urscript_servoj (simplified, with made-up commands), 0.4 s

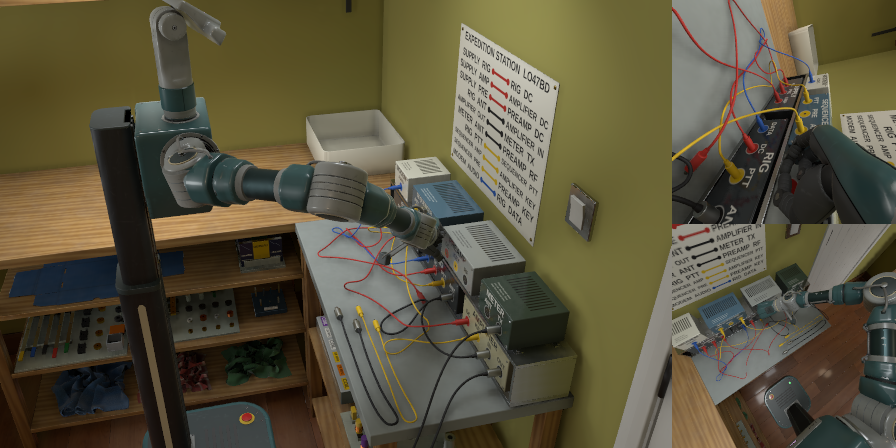R joints 105 45 -139 93 12 11 32, 624 -138 131, 61 5 -79, -1 100 5, 0, tips 17 40 104, 20 51 106, 6 44 65, -10 43 57, -22 42 51. Torso joints 732. Base. Camera 72 -1411 1031, 19 84 -51, 97 -23 -1
servoj([1.8374, 0.7812, -2.4242, 1.6192, 0.2094, 0.1894, 0.5513])
rq_move(255)
set_thumb([0.017, 0.040, 0.104])
set_index([0.020, 0.051, 0.106])
set_middle([0.006, 0.044, 0.065])
set_ring([-0.010, 0.043, 0.057])
set_little([-0.022, 0.042, 0.051])
set_torso([0.732])
set_base([0.000, 0.000, 0.0000])

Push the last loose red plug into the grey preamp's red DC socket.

servoj([1.8595, 0.8511, -2.4147, 1.8309, 0.2296, -0.0386, 0.5706])
rq_move(217)
set_thumb([0.017, 0.027, 0.106])
set_index([0.018, 0.067, 0.108])
set_middle([0.006, 0.043, 0.074])
set_ring([-0.010, 0.041, 0.064])
set_little([-0.021, 0.040, 0.058])
set_base([0.000, 0.000, 0.0001])
